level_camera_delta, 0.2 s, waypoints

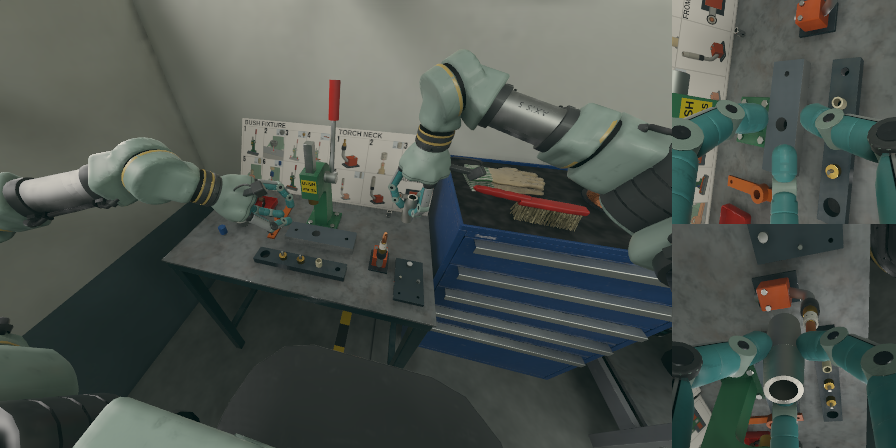R 170 311 405, 0 99 10, -83 6 -56, 20, tips 0 -17 145, 15 9 145, -16 10 146. L -116 320 390, 65 65 39, 30 26 -92, 25, tips 0 21 147, 18 -10 146, -18 -10 147. Base. Head 14 42. Camera 589, 0 67 74, 100 0 0

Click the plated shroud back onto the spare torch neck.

R460514498492500500485t499518490i477488485m526486483 L499500500501500499500t500500500i500500500m500501500 B500500500
